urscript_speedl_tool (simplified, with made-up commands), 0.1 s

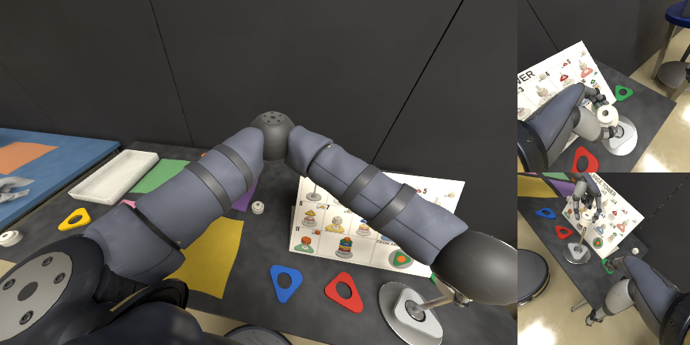R 565 365 -72, -17 98 -6, -24 1 97, 96, tips 16 -12 123, 24 105 124, 7 106 125, -10 41 66, -22 39 59. L 377 378 103, 34 91 -25, -58 -1 -81, 42, tips 16 -16 125, 24 -74 125, 6 -74 125, -10 -43 55, -22 -41 51. Base. Head 30 42. Camera 587, 0 67 74, 100 0 0

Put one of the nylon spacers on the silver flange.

right: speedl(in_tool([0.000, 0.000, 0.000, 0.00, 0.00, 0.00]), a=5)
right: rq_move(0)
right: set_thumb([0.000, 0.000, 0.000])
right: set_index([0.000, 0.000, 0.000])
right: set_middle([0.000, 0.000, 0.000])
right: set_ring([0.000, 0.000, 0.000])
right: set_little([0.000, 0.000, 0.000])
left: speedl(in_tool([0.040, 0.000, 0.024, 0.00, 0.00, 0.00]), a=5)
left: rq_move(181)
left: set_thumb([0.000, 0.000, 0.000])
left: set_index([0.000, 0.000, 0.000])
left: set_middle([0.000, 0.000, 0.000])
left: set_ring([0.000, 0.000, 0.000])
left: set_little([0.000, 0.000, 0.000])
set_base([0.000, 0.000, 0.00])
set_head([0.00, 0.00])
